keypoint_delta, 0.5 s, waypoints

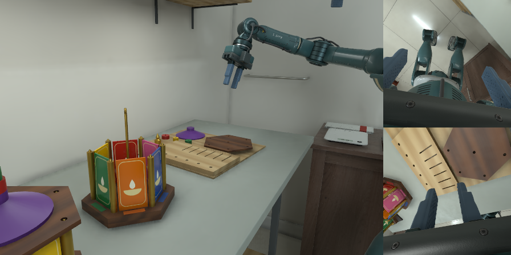R 140 105 1010, -30 92 -26, 76 39 51, 30. L 300 -106 569, 0 100 0, 2 0 100, 110. Base. Camera 345, 0 26 97, 100 -1 0

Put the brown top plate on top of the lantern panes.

R581691601483439431452468436 L500500500 B500500500
